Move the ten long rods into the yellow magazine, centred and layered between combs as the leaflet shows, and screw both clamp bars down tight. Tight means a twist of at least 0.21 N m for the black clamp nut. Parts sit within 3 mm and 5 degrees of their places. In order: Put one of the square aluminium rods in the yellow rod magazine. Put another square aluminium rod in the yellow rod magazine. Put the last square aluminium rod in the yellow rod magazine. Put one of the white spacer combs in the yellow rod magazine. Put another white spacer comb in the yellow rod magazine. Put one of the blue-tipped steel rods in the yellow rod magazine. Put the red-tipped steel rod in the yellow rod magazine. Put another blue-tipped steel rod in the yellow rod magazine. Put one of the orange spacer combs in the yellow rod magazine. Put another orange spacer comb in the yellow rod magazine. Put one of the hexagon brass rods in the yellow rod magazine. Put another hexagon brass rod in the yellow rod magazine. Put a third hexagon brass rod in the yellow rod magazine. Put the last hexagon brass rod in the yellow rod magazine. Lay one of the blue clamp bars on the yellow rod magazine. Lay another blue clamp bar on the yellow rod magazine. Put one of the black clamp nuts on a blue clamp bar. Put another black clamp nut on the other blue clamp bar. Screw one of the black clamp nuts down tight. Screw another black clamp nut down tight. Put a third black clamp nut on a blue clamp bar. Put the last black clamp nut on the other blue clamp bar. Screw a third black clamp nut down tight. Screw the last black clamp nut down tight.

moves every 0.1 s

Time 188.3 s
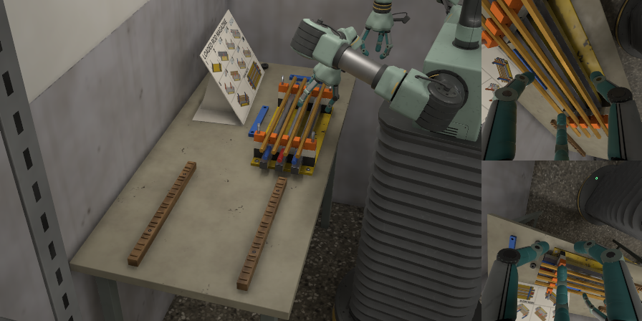C536 R619723717500600500457500410046t500469647i527515647m473516647e680674750 L562746676464592514587538469116t500567651i556467651m444467651e549664612

Lt500522495
Lt500510497
hold
hold
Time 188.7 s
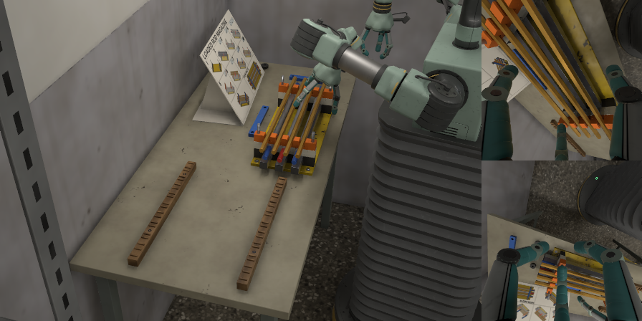C536 R619723717500600500457500410046t500469647i527515647m473516647e680674750 L562746676464592514587538469142t500582647i570459647m430459647e549664612

Lt500500499
Rt500498501i503502501m497501501 Lt500499500
Rt500485503i513508503m487507503
Rt500468504i528517504m472516504
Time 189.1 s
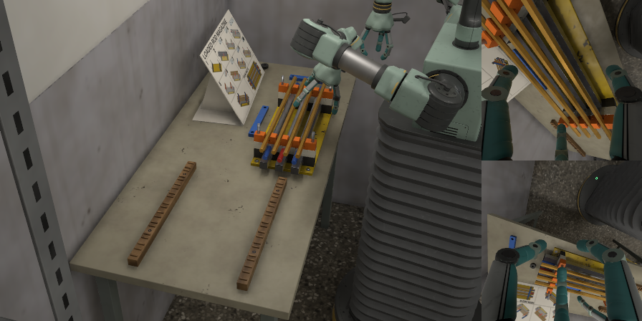C536 R619723717500600500457500410065t500459649i535520649m465520649e680674750 L562746676464592514587538469142t500582647i571459647m430459647e549664612

Rt500460500i537521499m464521499
Rt500468497i531518496m469518496
Rt500481496
Rt500490497
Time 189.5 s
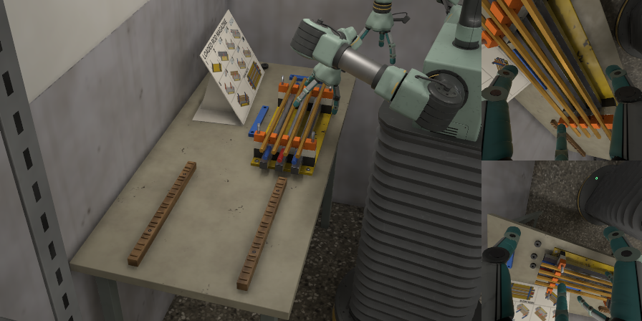C536 R619723717500600500457500410142t500420648i569540647m431540647e680674750 L562746676464592514587538469142t500582647i571459647m430459647e549664612

hold
hold
Rt500501500
R496500498t500512500i493496500m507496500 L498498497501497500500t500492500i493504500m507504500
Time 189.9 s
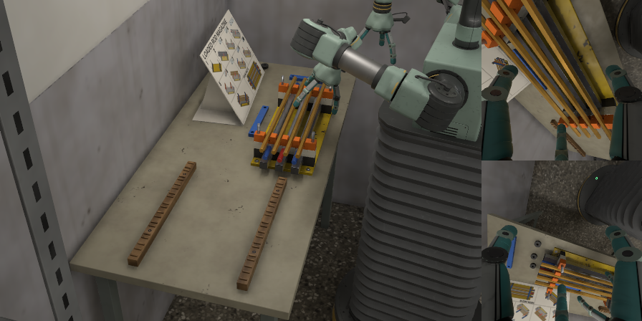C536 R619723717500600500457500410142t500419647i570541647m430541647e680674750 L562746676464592514587538469142t500581647i570459647m430459647e549664612

R489502497t500513500i490494500m510494500 L494498494503491498500t500488500i490506500m510506500
R478504496500498501500t500511500i491494500m509495500 L489498490505484496500t500489500i490505500m509506500
R467506494t500507499i491495499m508495499 L483499487507477494500t500492499i491505499m509505499e486514483
R457509493500497500500t500506500i491495500m509495500 L479499484509471493500t500494500i491505500m509505500
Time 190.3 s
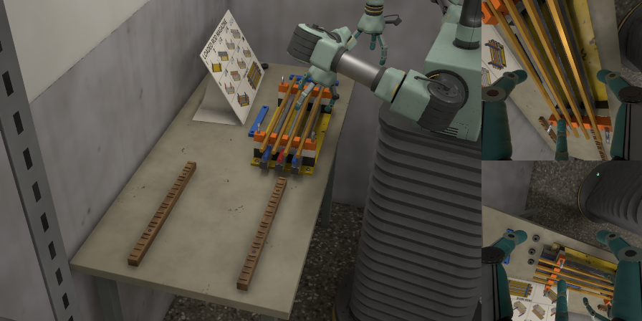C536 R610725716500600500458500409116t500434646i557533647m443533647e673673750 L557746673466593512593535492116t500567647i557467647m443467647e546666608

R450512492501496500500t500505500i490495500m509495500 L476499482510467493500t500495500i491506500m509505500
R446513492501496500500t500505500i490494500m510494500 L475498481511465493500t500494500i490506500m510506500
R444513492500496501500t500507500i490494500m509495500 L476498481510464493500t500493500i490506500m510506500
R444513492500496501500t500508500i490494500m509494500 L476498481510464492500t500492500i490506500m510506500
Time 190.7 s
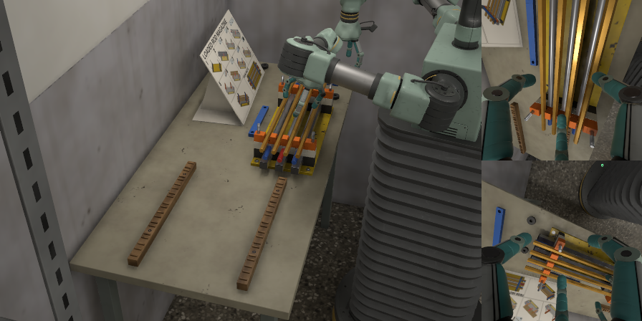C536 R589731714500600500463500407094t500441647i545526647m454527647e653673748 L548746666471595510589524538093t500559647i545474647m455474647e540671598

R444513492500495501500t500508500i490494497m510494499 L476498482509464492500t500492500i490506498m510506498
R445513492500495501500t500508500i490494493m510494495 L475498481509463493500t500492500i490506494m510506494
R447512492500496501500t500508500i490494490m510494491 L475498481509463493500t500492500i490506490m510506490
R453511492501497501500t500508500i491495489m511494487 L477499481508465494500t500492500i490505488m510506488
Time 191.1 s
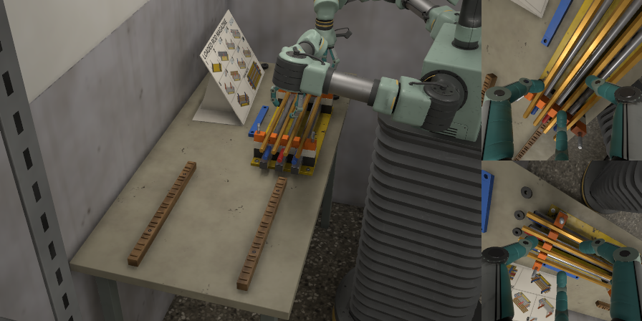C536 R569736712500600500469500405066t500451647i531518638m467519640e635675743 L538746660476597509563509577065t500549647i532482639m468482639e536676588

R460508493501497501500t500512493i496498494m504498494 L479499484507468494500t500488494i496502494m504502494
R470506495t500512490i497498496m504498495 L483499486505474495500t500488490i497501496m503502496
R478504496500498501500t500511488 L488498489504480496500t500489488i499501498
R486503497t500507497i497498498m503498498 L492498492502486498500t500491495i496502497m504502497
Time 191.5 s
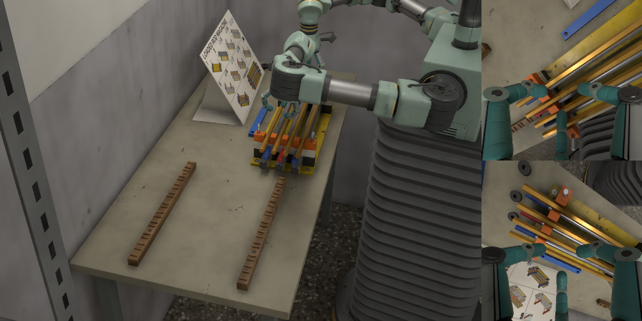C536 R557739710500600500471500404049t500466635i527516633m473516633e624676737 L532746655479597508536500593048t500534636i527484633m473484633e534679582

R491501498t500502503i494497497m506497497 L496498495501491499500t500491501i488507494m512507494
R496500499t500498502i500501500m500500499 L498499497t500502502i501500500m499500500
Rt500501495i502501501 Lt500501496i504498502
Rt500502495 L500499499t500502495
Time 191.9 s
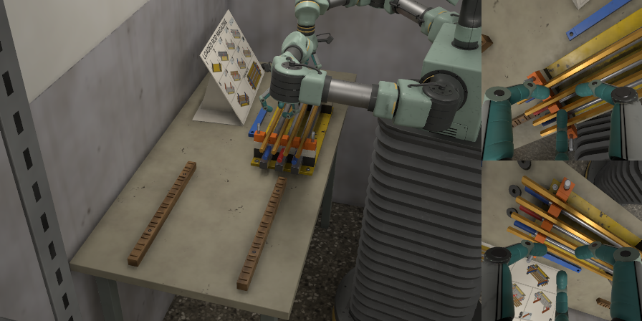C536 R556739710500600500472500404046t500468635i526515632m474515632e622677736 L531746654479598507531500595044t500531635i526485632m474486632e533680581

hold
Rt500501499 Lm499499500
Rt500500499
hold
hold
L501499500
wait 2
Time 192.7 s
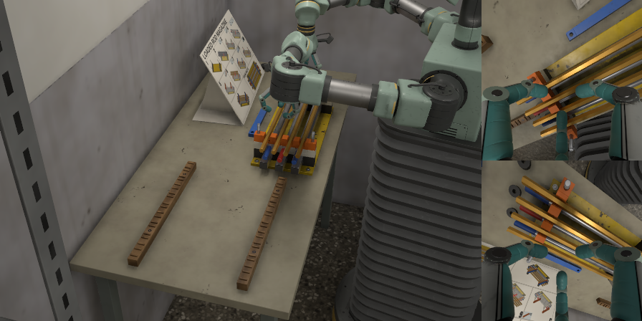C536 R556739710499600500472500404046t500469633i527515633m473516632e622677736 L531746655479598507531500595047t500531633i527484633m473484632e533680581

hold
hold
B501494500
B503484500
R501499501 B505472500
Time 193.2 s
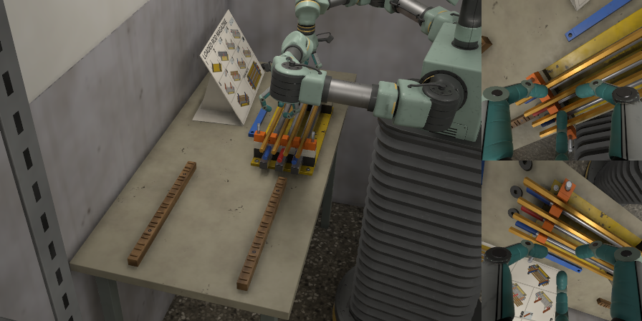C536 R556739711500600501472501404046t500469633i527515633m473516632e622677739 L531746656479598508531499595047t500531633i527484633m473484632e534680584

B507462499
B509453499
B510445499
B511440499
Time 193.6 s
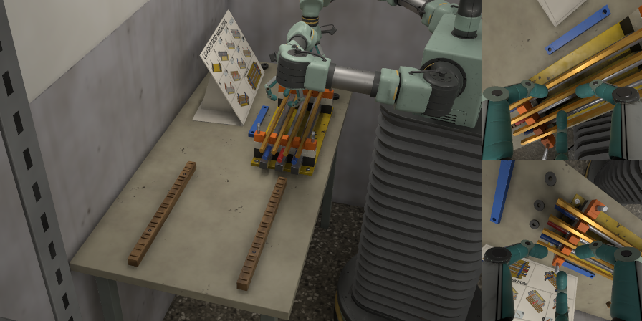C536 R562739731500600500471500404046t500469633i527515633m473516632e628677757 L537746676479598507531500595047t500531633i527484633m473484632e540680603

B511438499
B511438499
B511439499
B511443499
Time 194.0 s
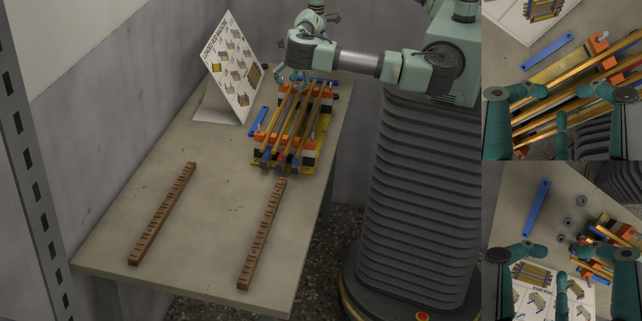C536 R570739757499600500471500404046t500469633i527515633m473516632e636676782 L545746702479598507532500595047t500531633i527484633m473484632e547680628

B509450499
B508458499
B506468500
B504479500
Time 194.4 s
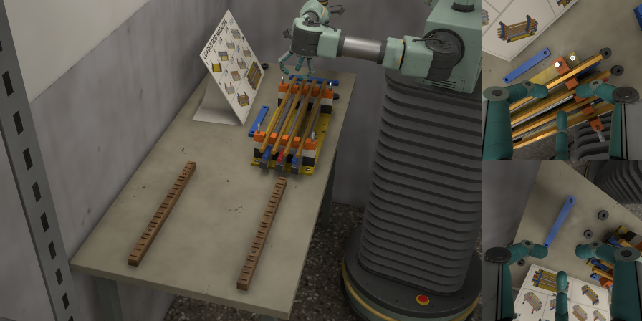C536 R575740776499600500471499404046t500469633i527515633m473516632e641676800 L550746720479598507532500595047t500531633i527484633m473484632e552680646

L500498496501500500500 B501491500
hold
hold
hold
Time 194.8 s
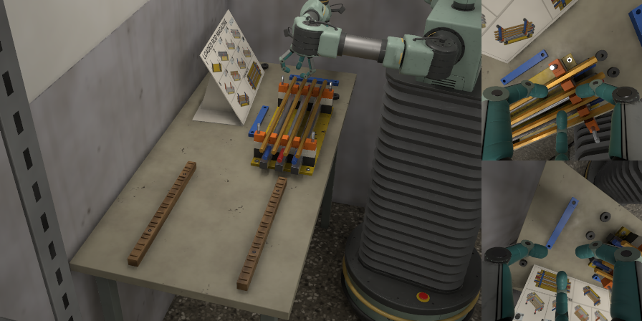C536 R575739776499600500471500404046t500469633i527515633m473516632e641676802 L550745721479597508532499595047t500531633i527484633m473484632e552680648

hold
hold
hold
hold
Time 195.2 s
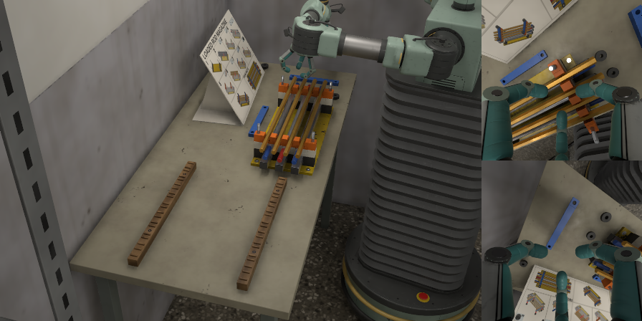C536 R576739777499600500471500404046t500469633i527515633m473516632e642677803 L551746722479598507532500595047t500531633i527484633m473484632e553680648

hold
R501503498 L499491497501494499500
R501509499 L495484495502487498500
R501516499 L485481488504477497500
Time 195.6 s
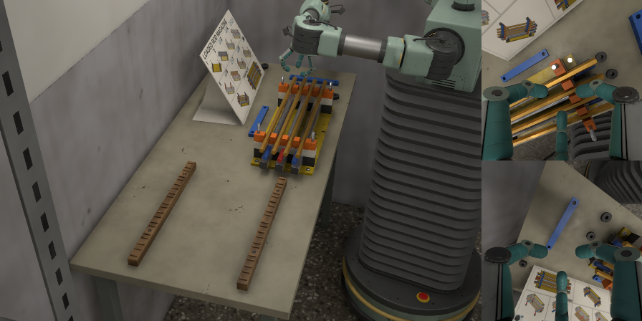C536 R576741777499600500471500404046t500469633i527515633m473516632e642678803 L550743721480598507525498597047t500531633i527484633m473484632e553679648

R500520499 L473485480505470495500
R500526498 L462490471506465495500
R500530498 L455496466505462494500
R500534498 L454502465505461494500
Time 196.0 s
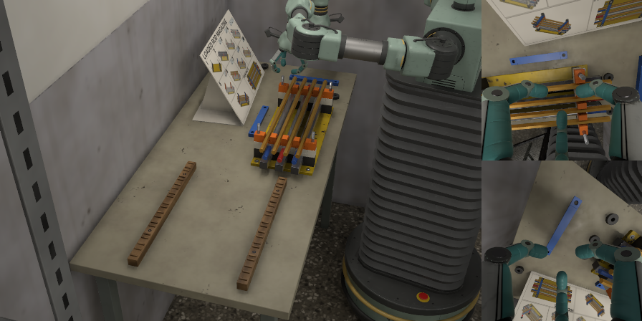C536 R575750777500600500471500404046t500469633i527515633m473516632e641683803 L538739713483598506483492598047t500531633i527484633m473484632e551679639

R500536498500499500500 L457508468505461495500
R500535499 L465517473504461495500
R501532499 L472525478503461496500
R501527499 L482536485503460495500
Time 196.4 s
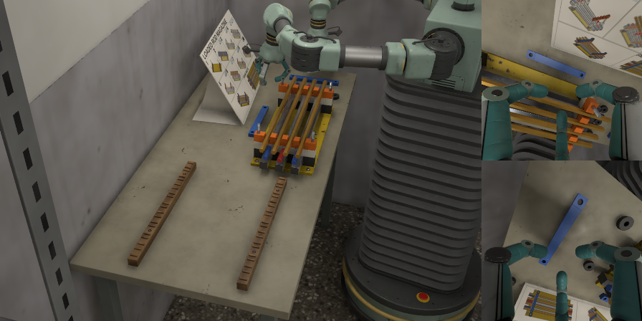C536 R575764777500600500472500404046t500469633i527515633m473516632e640691802 L523745702489599504437490577047t500531633i527484633m473484632e550685632

R501523499 L488544490503461496500
R501518499 L494550495502464496500
R501515499 L498552498501468497500
R501510500 L500545500501477498500
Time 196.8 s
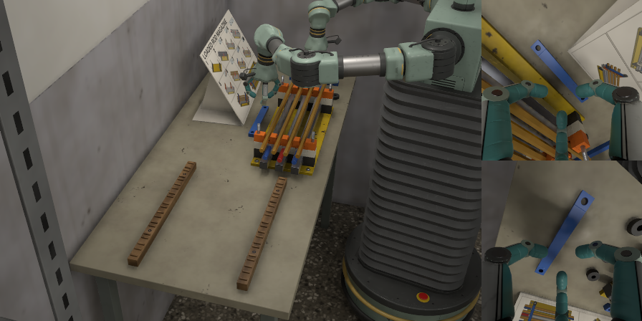C536 R575771777500600500472500404046t500469633i527515633m473516632e640696801 L520763700493600502409493540047t500531633i527484633m473484632e551698633

R501507500 L501536500501487499500
R501504500 L500523499
R502503499 L501513500500498501500
L501505500
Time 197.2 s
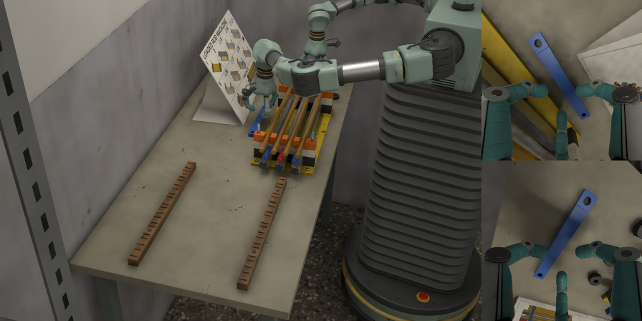C536 R575774777500600500472500404046t500469633i527515633m473516632e640698801 L520774700494600502404493528047t500531633i527484633m473484632e552705635

hold
hold
hold
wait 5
R501509500 L501508501
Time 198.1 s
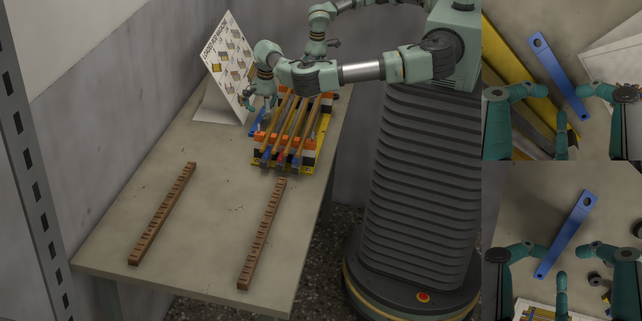C536 R575774777500600500472500404046t500469633i527515633m473516632e640698801 L520775700493600501404493528047t500531633i527484633m473484632e552706635

R500519500 L501518502501501500500
R501526500 L501526502
R500524500 L500524501
R501518499 L500517500
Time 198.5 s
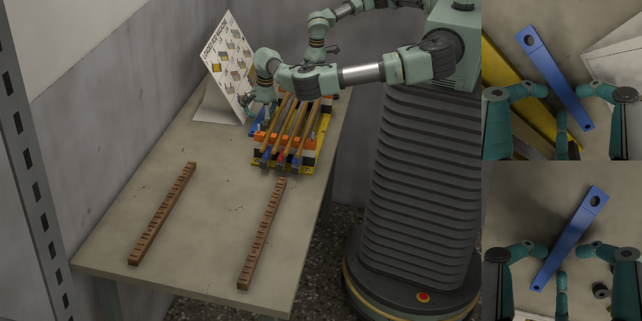C536 R575783777500600500472500404046t500469633i527515633m473516632e639703800 L519783701493600502405493529047t500531633i527484633m473484632e553711637

R501510499t500503500i496498500m503498501 L500510500t500497500i496502500m504502500
R501504499t500504500m504498501 L501504500500500500500t500496500
Ri496498500m504498500 Li496502500m504502500
Rt500506500i496498500m504497500 Lt500494500i496502500m504502500
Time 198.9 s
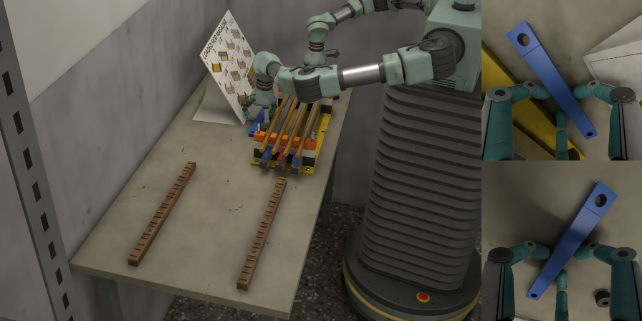C536 R575785777500600500472500404039t500472632i524514632m476514632e639705799 L519785701493600502405493529039t500528633i524486632m476486632e554712638

Ri496498500m504498500 Li496502501m504502501
Rt500504500i496498500m504498500 Lt500501500
Rt500498500i501500500m504498500 L501500499t500502500i497502501m499500501
Rm504497500 Li496503500
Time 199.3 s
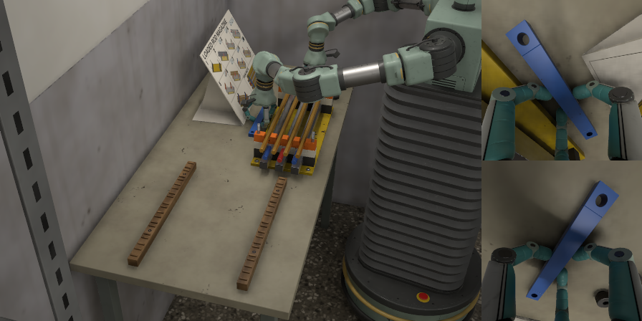C536 R575785777499600500472500404033t500474632i521513632m481512632e639705799 L519785701494600502405493529033t500527633i520488632m479488632e554712638

Rm501498500 Li496503500
Rt500503499i497498499m501499499 Li496503500
Rt500505499i494496498m503498498
Rt500507498i492495497m505496497 Lt500497499i499501500m501501500
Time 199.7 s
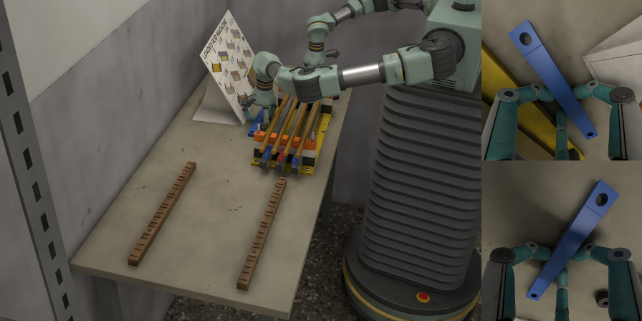C536 R575786777500600500472500404030t500475632i519511631m482511632e639705799 L519785701494600502404493529032t500528633i517490632m478488632e554712638

Ri494496497 Lt500495498i498502498m504502498
Rm505495497 Lt500493497i495504497m507504497
R502498499i497496498 L501498500t500493497i494505496
R502491499i498495498 L502488500t500493497e500499501
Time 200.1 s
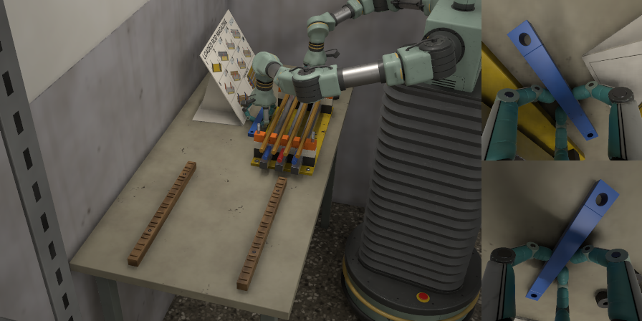C536 R575785777500600500472500404027t500475632i516511631m484511631e639705799 L519785701494600502405493529026t500526632i514489631m483489630e554712638

R501481498 L502475500500501500500
R499468494t500506497m502495498 L501456499500506500500i497506497
R498460486 L501442498500513500500m501504498
R495458471 L503436492500523499500
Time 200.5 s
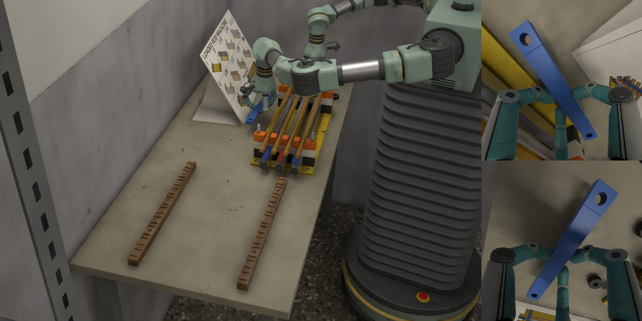C536 R574775774500600500472500404026t500475632i516511631m485511631e639700800 L519770701494600503408493539025t500525632i514489631m484489630e552705635

R491462458m501494498 L505438484499532499500
R488466449 L508448471499537499500
R487468447 L511459459499538499500
R488468446i499495499 L515472445500537499500i498507498m501504499
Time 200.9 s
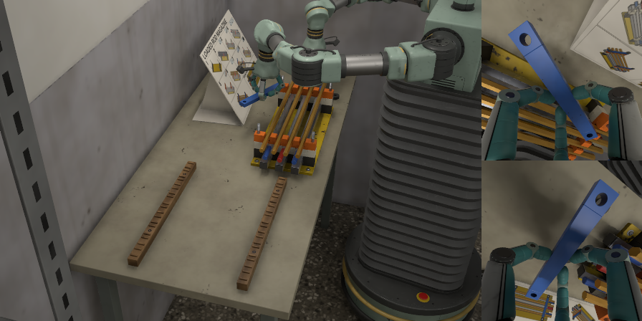C536 R570763756500600500472500404026t500475632i516511631m485511631e630693795 L522752690496600504435495576025t500525632i513489631m484489630e550691624

R489468446 L518479436500538499500
R489468447 L519484431500538499500
R489469448 L520485430500538499500
R489469450i500494498m500494498 L520486430500537499500
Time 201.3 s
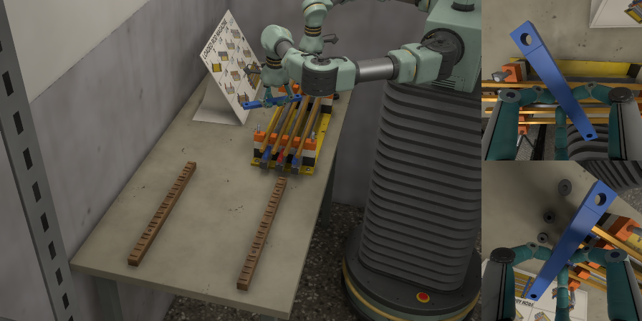C536 R565752737500600500472500404026t500475632i516511631m485511631e620687784 L529746665499600505477494597025t500525633i513490632m484489631e555685599

R489471452 L520486431501537500500
R491475458 L518486437501534500500
R493483465 L516489445501530500500i499507497
R496494476 L513498460500522500500
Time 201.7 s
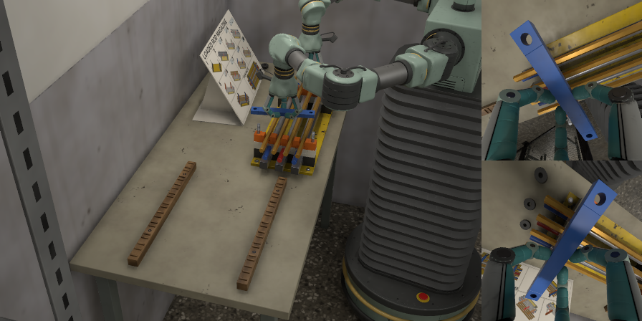C536 R561744721500600500472500404026t500475632i516511631m484511631e612682772 L534743642501600507519493598025t500525633i514490632m484489631e566682578

R498504486 L509507474500515500500
R500508495 L505511488499508500500
R500507499 L502508496
L502504500i499508497m500504499
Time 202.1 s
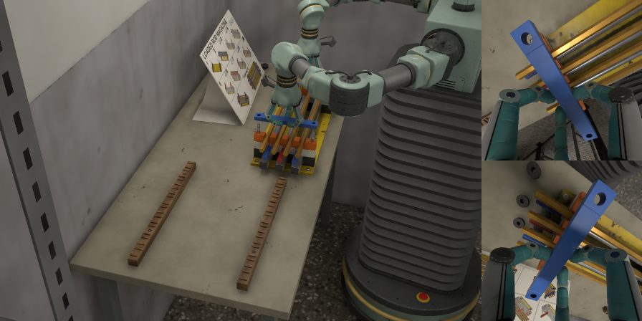C536 R560746719500600500472500404026t500475632i516511631m484511631e610684769 L536746637502600506529493596025t500525633i514490632m484489631e570684572

hold
hold
hold
L501498500
Li499507497m499505499
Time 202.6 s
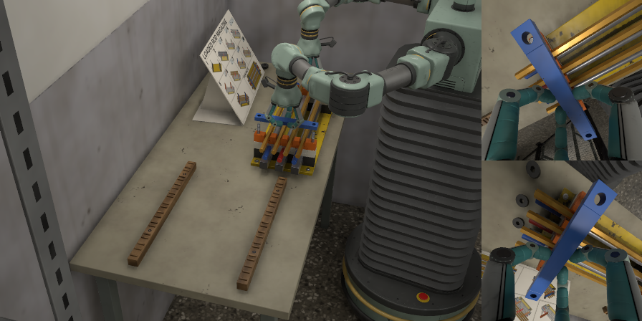C536 R560747719500600500472500404026t500475632i516511631m484511631e610684769 L536747637502600506528493596025t500526633i514490632m484489631e570684572

hold
hold
hold
R503498501 L502497501
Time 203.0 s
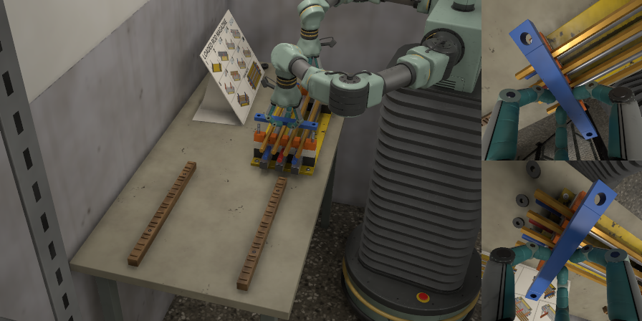C536 R560747719500600500472500404026t500475632i516511631m484511631e610684769 L536747637502600506528494596025t500526633i514490632m484490631e570684572

L503497502
hold
hold
hold
R501502500500501499500 L501500500498499500500
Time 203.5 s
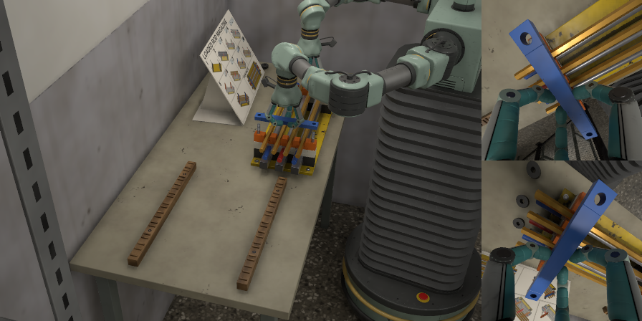C536 R560747719500600500472500404026t500475632i516511631m484511631e610684769 L536747637502600506529494596025t500526633i514490632m484490631e570684572

R500505500 L501502500495499501500
R500507500 L501504500495499501500
R501506500 L502505501496499501500
R502505500 L502505501
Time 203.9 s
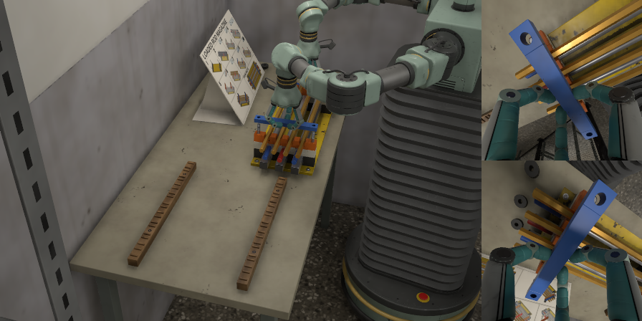C536 R560750719501600500471500404026t500475632i516510631m484511631e610686769 L536749637501600501527499596025t500526633i514490632m484490631e569684574

R502504500t500507496m499494499 L502505501
R502504500 L502504500
R502504500 L501504500
R502504501 L501504500
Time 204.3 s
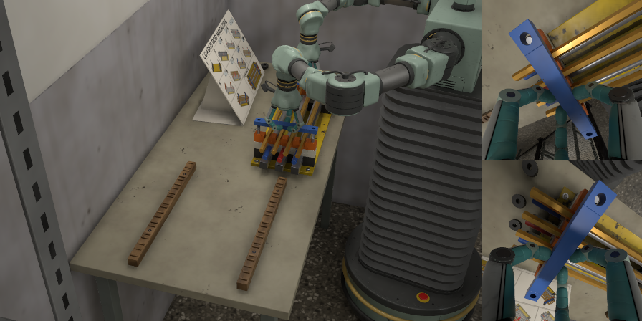C536 R560752719501600500471500404027t500475632i516510631m484510632e610687769 L536751637501600500527500596025t500526633i514490631m484490631e568685575

R502503501 L501504500
R502502501499500499500
hold
R501499500
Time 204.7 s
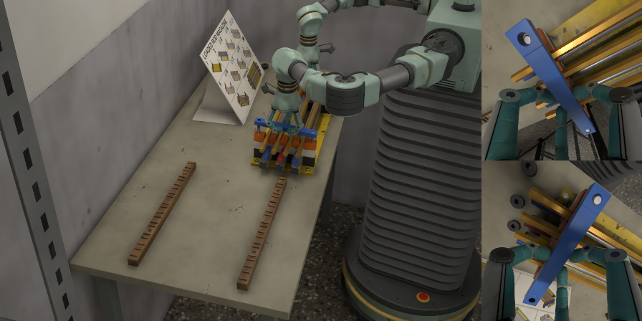C536 R560753719501600499471500404027t500474632i516510632m484510631e610688769 L536752637501600500527499596026t500526633i514490631m483490631e568685575

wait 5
Li500506499m500505498
hold
hold
R501493500 L501493501
